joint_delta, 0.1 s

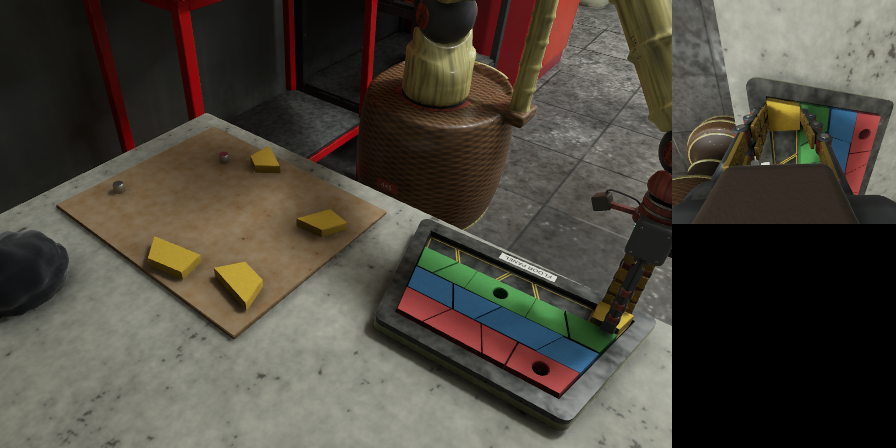R joints -60 29 28 75 -9 44 -28, 397 577 56, 14 2 -99, 99 8 14, 50. Torso joints 103. Base. Camera 1137 609 709, -60 -49 -64, -65 76 2

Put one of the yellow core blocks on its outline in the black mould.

R499499501502499498502515
